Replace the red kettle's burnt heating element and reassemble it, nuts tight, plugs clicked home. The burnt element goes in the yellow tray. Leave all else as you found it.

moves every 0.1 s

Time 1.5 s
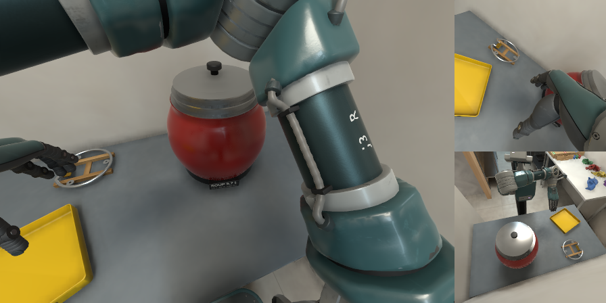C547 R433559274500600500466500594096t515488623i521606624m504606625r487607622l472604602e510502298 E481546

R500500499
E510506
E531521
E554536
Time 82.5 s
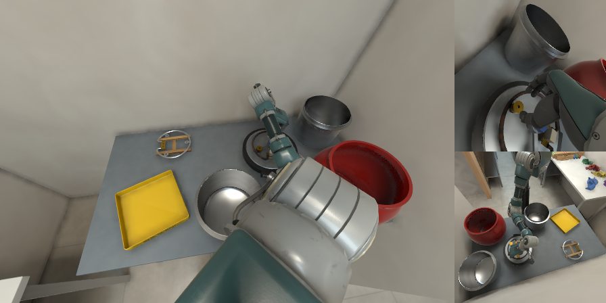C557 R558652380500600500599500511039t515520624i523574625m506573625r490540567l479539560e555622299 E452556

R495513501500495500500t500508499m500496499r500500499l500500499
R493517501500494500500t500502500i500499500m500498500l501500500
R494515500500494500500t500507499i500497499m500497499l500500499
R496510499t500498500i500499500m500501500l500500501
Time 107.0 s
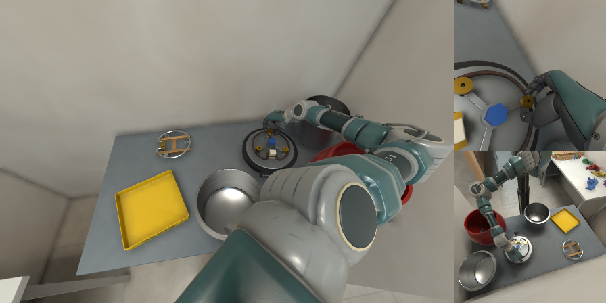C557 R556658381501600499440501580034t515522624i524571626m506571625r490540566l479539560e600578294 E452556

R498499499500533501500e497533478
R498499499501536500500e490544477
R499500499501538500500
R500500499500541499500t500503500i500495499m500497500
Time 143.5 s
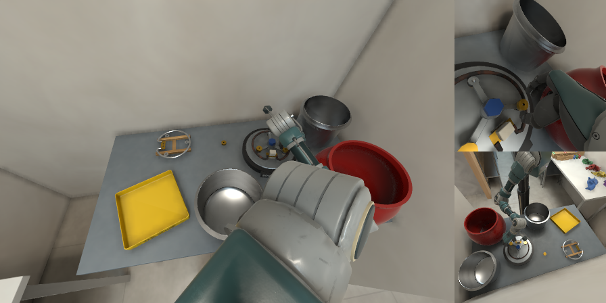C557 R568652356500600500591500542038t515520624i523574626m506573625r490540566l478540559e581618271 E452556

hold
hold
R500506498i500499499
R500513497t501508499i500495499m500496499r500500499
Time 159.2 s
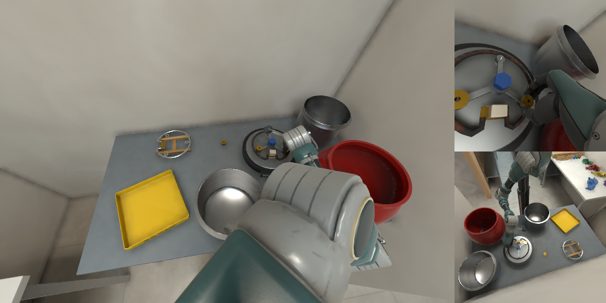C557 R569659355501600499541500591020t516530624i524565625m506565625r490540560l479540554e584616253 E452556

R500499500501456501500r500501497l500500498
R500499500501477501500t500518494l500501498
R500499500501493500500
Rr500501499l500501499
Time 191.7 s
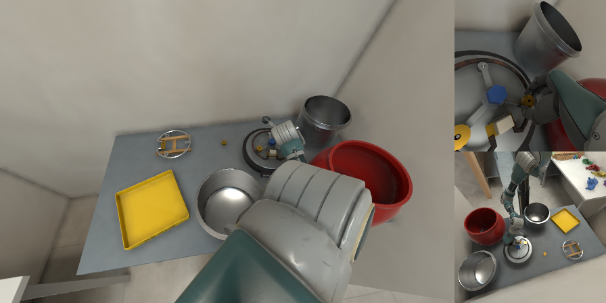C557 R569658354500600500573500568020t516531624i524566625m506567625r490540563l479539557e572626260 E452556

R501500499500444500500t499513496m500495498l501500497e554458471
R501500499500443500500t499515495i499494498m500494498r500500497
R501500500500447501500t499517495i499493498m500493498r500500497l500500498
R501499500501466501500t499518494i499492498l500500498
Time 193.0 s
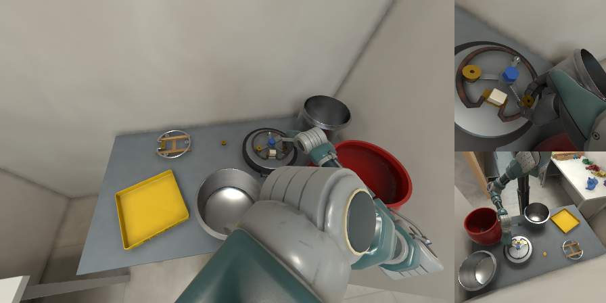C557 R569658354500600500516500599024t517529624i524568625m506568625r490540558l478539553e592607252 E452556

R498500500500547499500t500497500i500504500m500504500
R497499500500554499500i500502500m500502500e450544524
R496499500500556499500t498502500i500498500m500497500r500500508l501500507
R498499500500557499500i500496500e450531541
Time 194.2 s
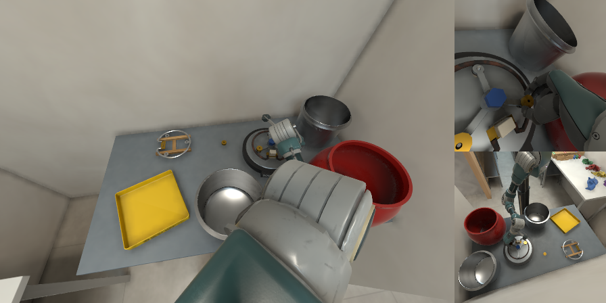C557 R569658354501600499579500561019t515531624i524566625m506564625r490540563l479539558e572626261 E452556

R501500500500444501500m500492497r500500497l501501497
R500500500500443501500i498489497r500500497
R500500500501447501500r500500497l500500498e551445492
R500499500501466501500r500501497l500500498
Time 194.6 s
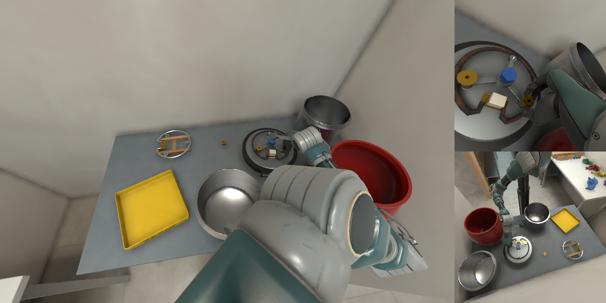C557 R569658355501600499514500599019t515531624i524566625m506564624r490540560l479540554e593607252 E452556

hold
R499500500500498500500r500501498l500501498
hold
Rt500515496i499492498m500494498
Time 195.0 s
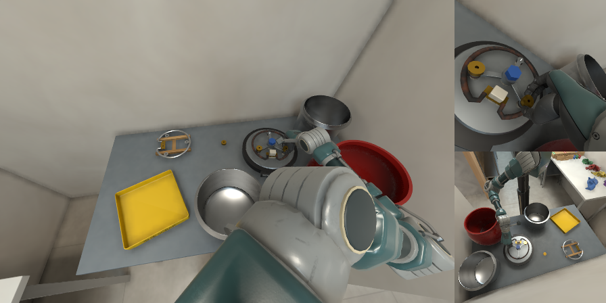C557 R569658354500600500502500600019t515531624i524566625m506564624r490541557l479541552e596602252 E452556

R499500500500501500500t500505499i500497500m500498500l500500501
R499500500500503500500t500499500i500501500m500501500r500500501l500499501
R498500500500510500500t500499500i500501500m500501500
R498500500500519500500t500499500i500502500m500502500
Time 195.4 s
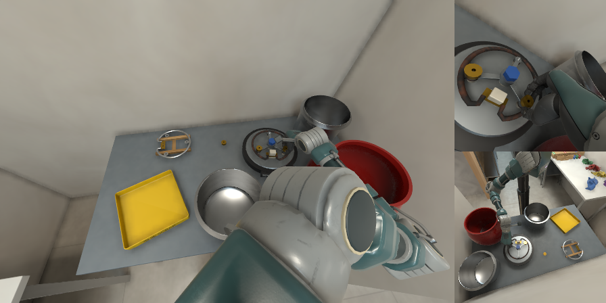C557 R569658354500600500512500599023t515529624i524567626m506566625r490541558l478540553e594604252 E452556

R498500499500534500500t500498500i500503500m500502500
R498500499500548499500t501495500i500504500m500505500r500500501l501500501
R497499500500555499500t500494500r500500502l501499504
R497499501500557499500t500503500i500496500m500497500r500499508l500499506e448538535
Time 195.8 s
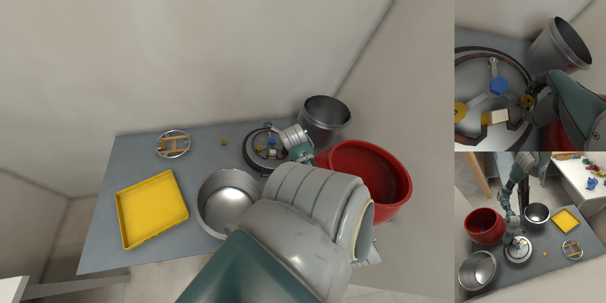C557 R569658354500600500562500578031t515524624i524571626m506570625r490541559l479539554e578621256 E452556

R498499500500557499500i500494500m500496500
R499499500500553499500i500494500m500496500l500500503
R499499499499534500500t500504500i500495500m500496500
R499499499499511500500t500507498i499496499m500497499r500500499l501500500
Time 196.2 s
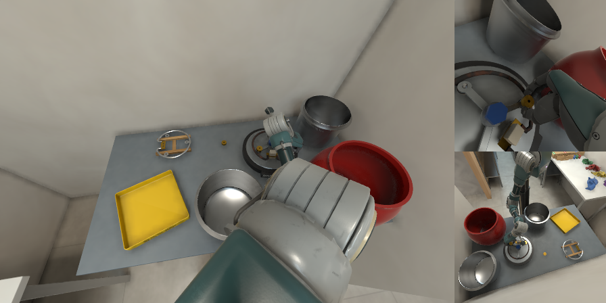C557 R569658354500600500598500520022t515529624i525565626m506567626r490540566l479539560e561631269 E452556

R500499498500493499500t501514496i498492497m500493497r500500497l501500498
R500500498500480499500t502520493i498490496m500490496l501500497e520493486
R500500498500465500500t501515495i498491497m500492497r500500497
R500500499499452500500t500517494i498490497m500491497r500500497l501500497e546476467
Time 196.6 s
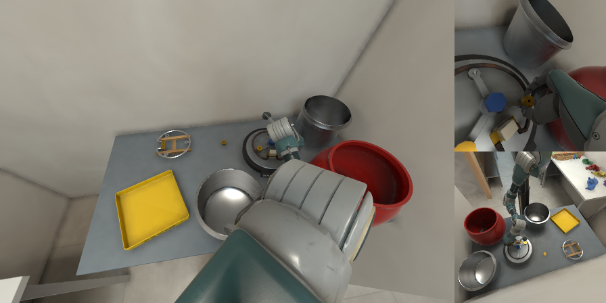C557 R569658354500600500585500553019t516531624i524565625m506566625r491540563l479539557e567628264 E452556

R501500499500445500500t500518494
R501500499500443501500r499500497l500500498
R501500499500443501500r499500497l500500498e555449480
R501500499500447501500
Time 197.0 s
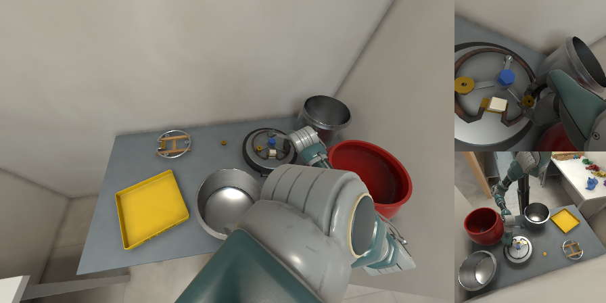C557 R569658355501600499523501597019t516531624i523565625m506565625r490540559l479539554e588613253 E452556

R500500499501466500500r500501497l500501498
R500500500501486500500
hold
Rt500518494r500501499l500501499
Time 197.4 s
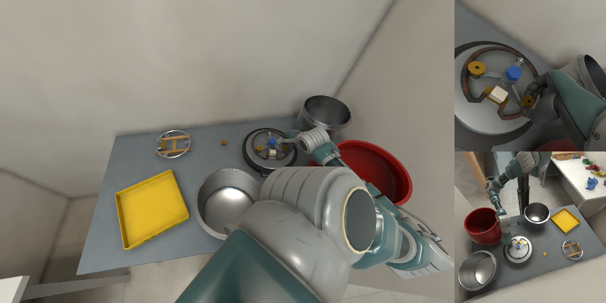C557 R569658354501600500502500600019t516531624i524565625m506565625r490541557l479540552e596603252 E452556

Rt500514496i499493498m500493498
R499500500500501500500t500505499i500498499m500498499
R499500500500503500500t500499500i500501500m500501500r500499500l500499501
R499500500500510500500t500499500i500501500m500501500
R499500500500519500500t500498500i500502500m500502500
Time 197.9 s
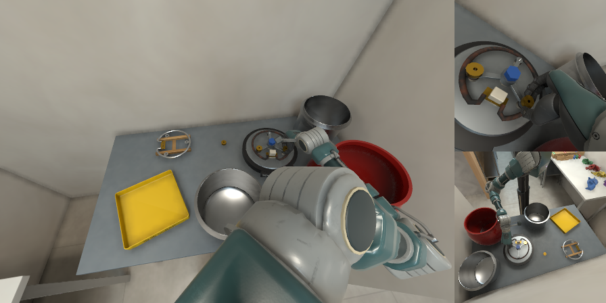C557 R569658355500600500508500600023t516529624i524566625m506567625r490541557l478540552e594605252 E452556

R498500499500534500500t500498500i500502500m500503500
R498500499500547500500t500495500i499505500m500505500r500500501l501500501
R497499500500555499500t499495500m500503500r500500504l500500503e450544524
R497499501500557499500t499503500i500497500m500497500r500500509l501499507
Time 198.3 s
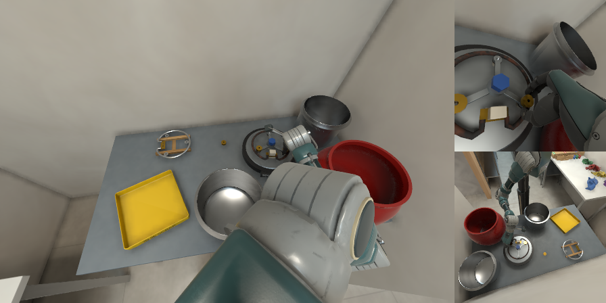C557 R569658354500600500562500578032t516524624i523571625m506571625r490540558l478540553e578621256 E452556

R498499501500557499500
R498499500500552499500m500495500e454522542
R499498499500533499500t500504500i500495500m500495500
R500499499499511499500t500499500i500498500m500498500
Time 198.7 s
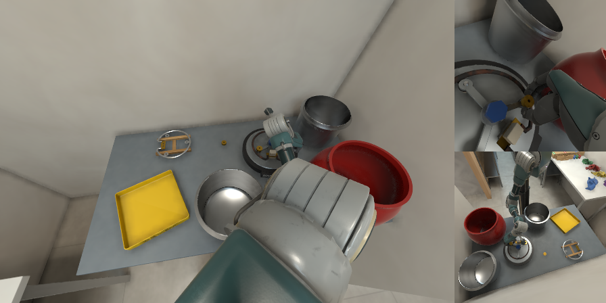C557 R569658354500600501598500522023t515529624i524566626m506567626r490540566l479539559e561631269 E452556

R500499498499493500500t501507498i499496499m500497498r500500499
R500500499500480500500t501515496i499494498m500494497r500500497l500500498
R500500499500465500500l501500497e533486474
R500500499500452500500t501515496i499493498m500493498r500500497
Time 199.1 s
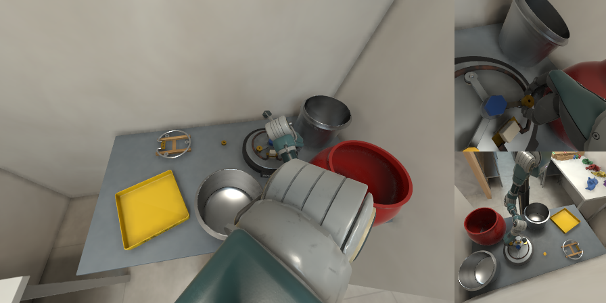C557 R569658354501600500589500545020t516531624i524565625m506566625r490540564l479539558e567628264 E452556

R501499499500445500500t501516494i499492497m500492497r500500497l501501497
R501500500500444501500t498519493i499490497e553458471
R499500501500444501500i499489497r500500497l500500498
R499499501501447501500t494517494i498487497m500497499r500500497l500500498
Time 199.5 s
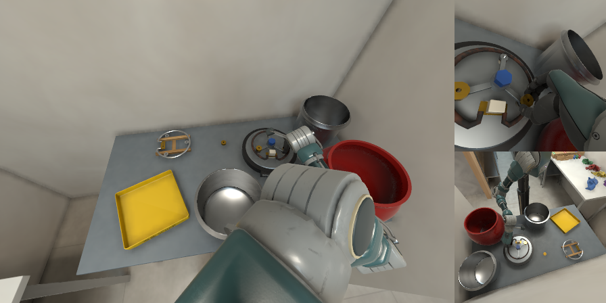C557 R569659354501600499533501595017t522532623i524567625m506561623r491540560l479539555e588612253 E452556

R498498501502465501500t492517494l500500498
Rt488516494i498486496m501500500r499501498l500501498
hold
Rt494517494i498483495m501500500r500501498l500501499
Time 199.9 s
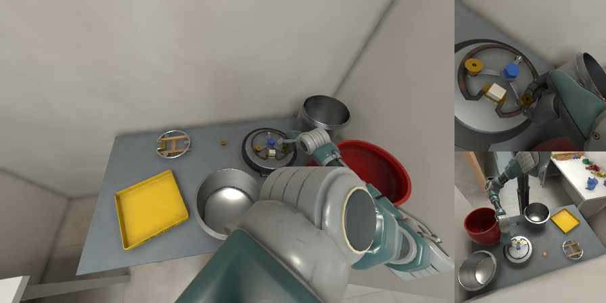C557 R570659354501600500503500600015t515533623i524568626m505558623r490541558l479540552e595603252 E452556

Rt498513496i499487496r500501499
R494498501500500500500t500504499i500496499r500500501
R494499501500502500500t501500500i500501500m500501500l500499501
R494499501500509501500t501499500i500502500m500502500
R494498501500519501500t501498500i500502500m500503500
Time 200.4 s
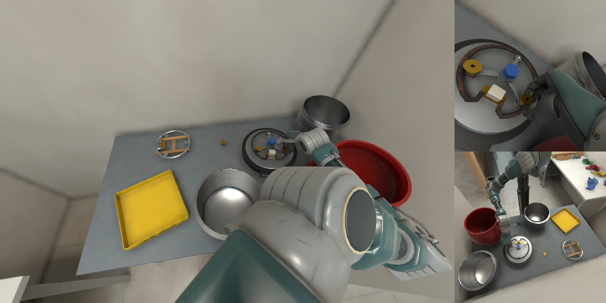C557 R570659354501600500508500600018t515531623i524569626m505558623r490541558l478540552e593605251 E452556

R493499501500535500500t501498500i500502500m500504500
R494499501500548500500t500495500i500504500m500508501r500500501l501500501e456546515
R495499501501555500500t500493500i500502499m501510501r500498503l501500502e450545525
R496499501500557499500t500497501i500495500m502505502r500499508l500499507e448539534
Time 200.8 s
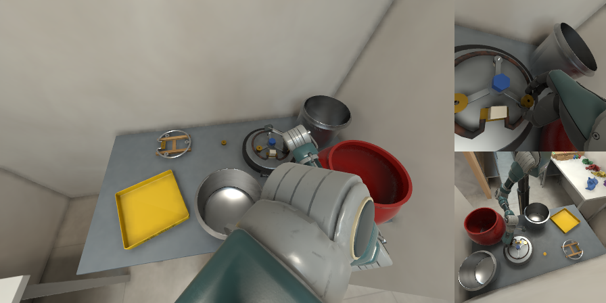C557 R569658355500600500561500579029t515526624i524573626m505567624r490540560l479540554e579620256 E452556

R498499500500558499500m501503502e447533541
R499499499500555499500t500499501m500502501r500501504l500500504
R499499499500536499500t500501500i500496500m500499500
R498499498500513500500t501509498i499495499m500495499r500500499l501501499
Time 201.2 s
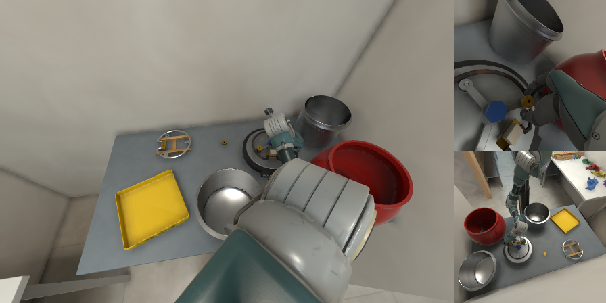C557 R569658354500600500597500523029t515524625i524567626m506570625r490540566l478539560e561630269 E452556

R499499498500494500500t501518495i499492497m500491497r500500497l501500497
R500500498500481500500t502521493i498490496m500490496l501500497e518493486
R500500498500466500500t501517495r500500497
R500499498500452500500t500517495i499490497r500500497l500500498e545476467
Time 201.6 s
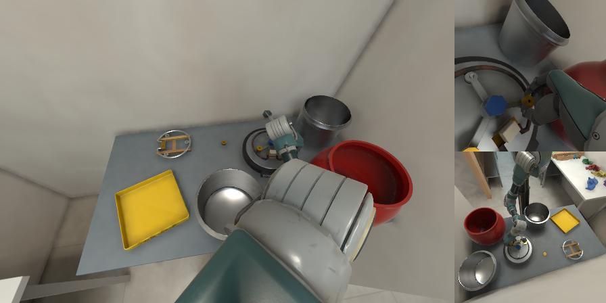C557 R569658354500600500589500545019t518531623i523565625m506565624r490540563l479539557e567628264 E452556

R501499498500445500500m500493498r500500497l500500498
R501500499500444500500t494516494i499489497r500500497l500501498e554458471
R500500499500444500500t490515495m500495499r500500497l501501498
R500500499500447501500t486514495l500501498
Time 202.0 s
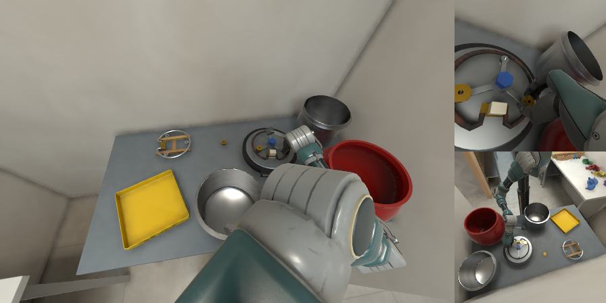C557 R569658355501600499532500595014t525535622i524563624m506565624r490540559l479540554e588612253 E452556

R502499498501466500500i499492498m500492497r500501498l500501498
R504499498501486500500t486511496i499495499
hold
Rt485512495r499501499l500501499
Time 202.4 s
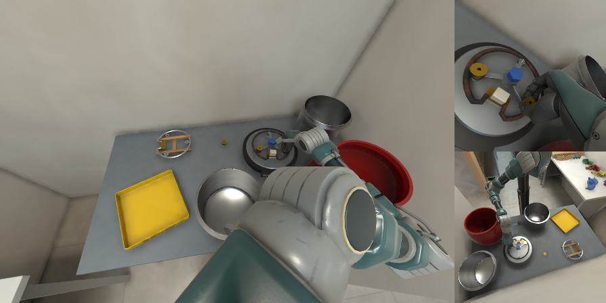C557 R569658354500600500502500600013t524535623i524561625m505565625r491541558l479541552e596603252 E452556

Rt493508497i499496498m501493497
R503500499500501500500t496503499i500499499m500498499r500500499
R503500499500503500500t500499500i500501500m500501500r501499501l500499501
R503500499500510500500
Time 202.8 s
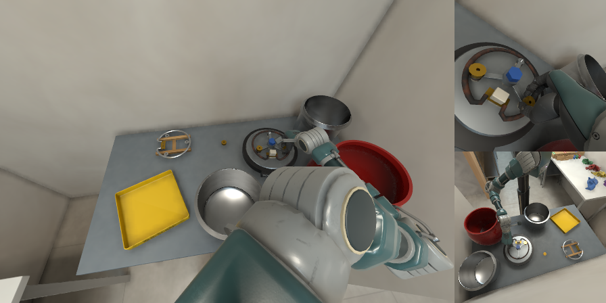C557 R569658354500600500505500600016t525534623i524563625m505567625r491541557l478541552e596603252 E452556

R502500499500520499500t499498500i500501500m500502500
R501500499500535499500t499498500i500502500m500502500
R501500499500549500500t497494501i499505500m500505500r500500501l501500501e457544513
R500499499500556500500t493491501i499506500r499500503l500500503
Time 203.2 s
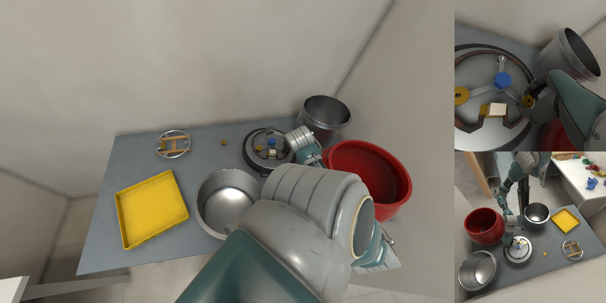C557 R569658354500600500554500584025t524529623i524568625m505570625r491540558l479541553e584616253 E452556

R498499500500557499500t489495501i499502500m501498500r499500508l501498507
R497499500500557499500t493498501i500501501
R497499500500553499500t497499500i500501500m501496500e453522542
R498499500499534500500t500499500m500496500l500500501
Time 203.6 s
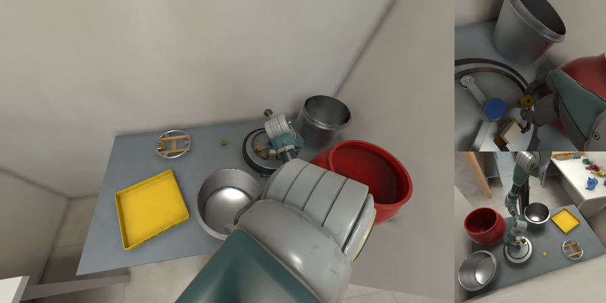C557 R569658354500600501597500524029t515525624i524570625m506567625r490540566l479539559e564630267 E452556

R499499500499511500500t500499500i500501500m500496500
R500499498500492500500t500501500m500501500
R500499498500480499500t500508499i500496500m500497499r500500499l500500499
R500500499500465500500t501516496i499492498m500494497r500500497l500500497
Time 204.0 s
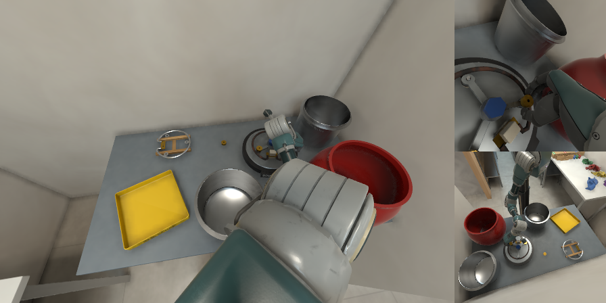C557 R569658354501600500592500538024t515529624i524569625m506566625r490540565l479539559e564630267 E452556

R500500500500453500500t502521494i499489497m500490496l501500497e545476468
R501500499500446500500t502517495i499492498r500500497
R501500500500444500500t501513496i499494499m500492498r500500497l501501497
R500500500500444501500t501515495i499493498e553450481
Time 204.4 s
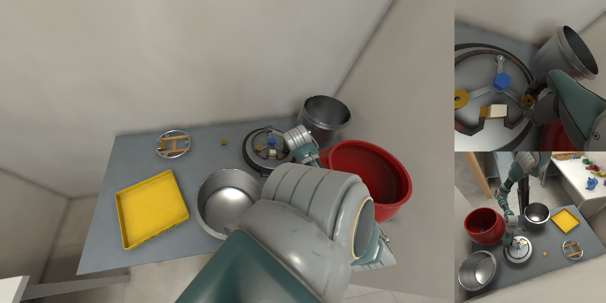C557 R569658355501600499541500591019t516531623i523566625m506564624r490540561l479540555e583617255 E452556

R500500500501448501500t501516494i499492498m499491497r500500497l500500498
R500500500501466501500r500501497l500500498
Rt501516495l500500498
hold
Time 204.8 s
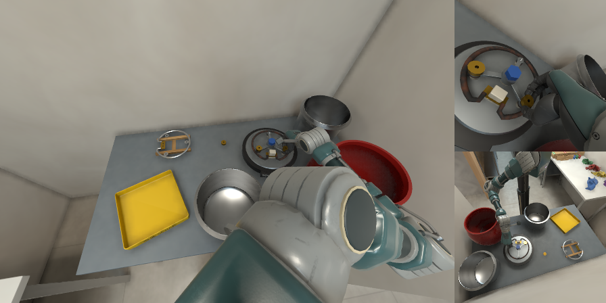C557 R569658354501600500502500600019t516531623i523566625m505564624r490541558l479540553e596602252 E452556

Rt499510497i500496499m500495498r500501498l500501498
Rl500501499
R499500500l500501499
R499498500i499496499r499501499l500501499
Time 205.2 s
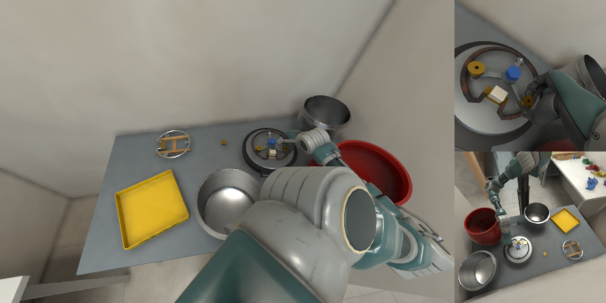C557 R569658354500600500502500600020t515531623i524566625m505564624r490542557l478541551e596602252 E452556

R498495500e498502501
R498492500t500512497i499495499m501494498e496505500
R498491500e495507500
R499492500e497505500
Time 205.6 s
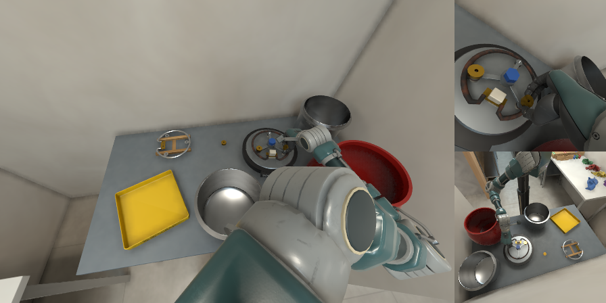C557 R569655355500600500502500600020t515531623i523566625m507564625r490542556l478541551e595604252 E452556

Re499502501
Rt500514496i499493498m499492497r500501500
Rt501516495i499492498m499491497
Rt501518494i499491498m499490496
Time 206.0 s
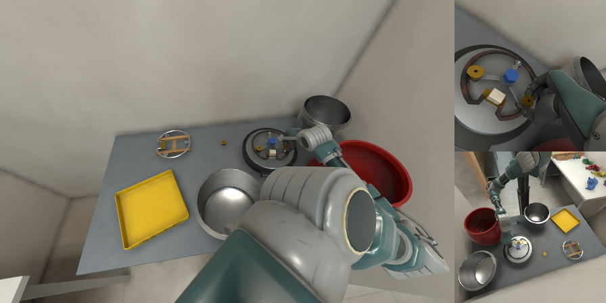C557 R569655355500600500502500600019t515531623i523566625m506564625r490543556l478541551e594604251 E452556

R499494499t501516495i499492498
R499485499m500491497
R494476502500497500500t501515495i499493498m500492497e502497506
R485470506500492500500e500501513
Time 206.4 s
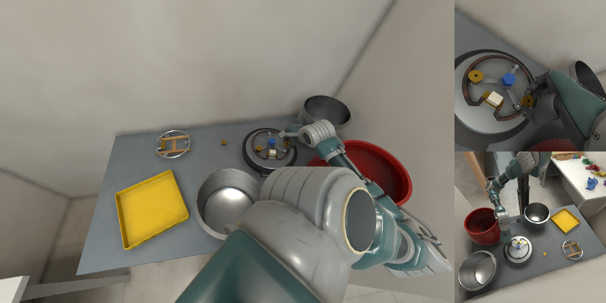C557 R568648355500600500500500600019t515531623i524566625m506564625r490543556l478541551e595603252 E452556

R473474512500485500500t500509498i499496499m500495498e502499523
R460486518500477500500t500510497i499495499m500494498
R452498522499472500500t500512496m500493497
R449502524500471500500t501515495i499494498
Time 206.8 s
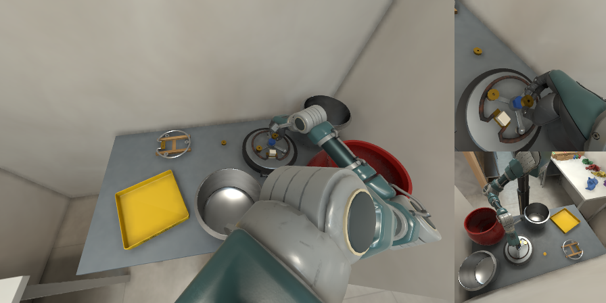C557 R552644362500600499468501595019t515531623i523566625m506564625r490543556l478541551e597601264 E452556

R448502524500471500500t501514496m500492497
R448502522500471500500
R448502522500470500500
R448502523501470501500
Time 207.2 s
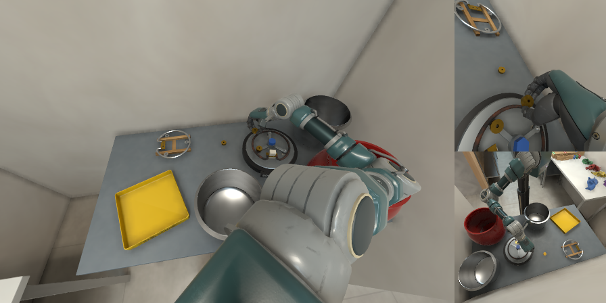C557 R531645372501600499432501573019t515531623i523566625m506564625r490543556l478541551e595596285 E452556

R449502523500471501500
R449502523500471501500
R453505522501472500500
R458512520501475500500
